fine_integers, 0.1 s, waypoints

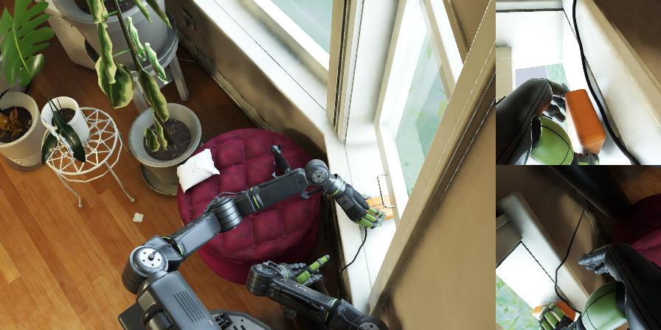R 423 -8 767, 97 -13 -20, -20 2 -98, 96, tips 15 -12 123, 21 105 124, 4 106 125, -12 107 122, -28 104 102. L 674 52 676, 71 -30 -64, 39 92 0, 64, tips 15 -9 125, 21 -87 125, 4 -88 125, -12 -81 122, -28 -82 110. Camera 102 -328 2292, 21 41 -89, 80 -60 -9
42275,-788,76710,-12914,14586,-11952,9600,1517,-1229,12297,2117,10522,12440,415,10631,12533,-1193,10659,12200,-2815,10438,10222,67391,5235,67627,4467,22247,-2105,6401,1463,-872,12454,2099,-8742,12520,412,-8804,12528,-1240,-8097,12173,-2784,-8246,10957

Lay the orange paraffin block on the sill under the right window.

42214,-758,76730,-12919,14614,-11966,9544,1492,-1200,12307,2125,10553,12430,419,10649,12531,-1197,10655,12204,-2815,10434,10224,68204,4782,66837,4453,22215,-2096,4953,1612,-4171,11850,2034,-6649,12326,421,-7507,12317,-1243,-8080,12171,-2784,-8250,10955
